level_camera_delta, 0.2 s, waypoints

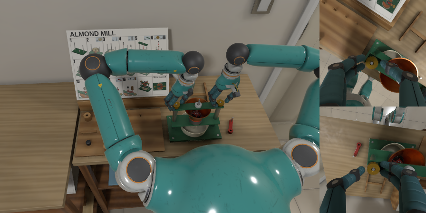R 262 711 623, 0 100 1, -97 0 -26, 35, tips 0 -26 145, 12 26 147, -12 25 147. L 84 711 607, -13 98 12, 83 4 55, 34, tips 0 26 146, 12 -25 146, -12 -26 147. Base. Camera 890, 2 77 64, 100 -2 0

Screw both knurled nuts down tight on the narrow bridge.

R500501501500445500500t500500500i500500500m500500500 L499500501500446500501t500500500i500499500m500499500 B500500500
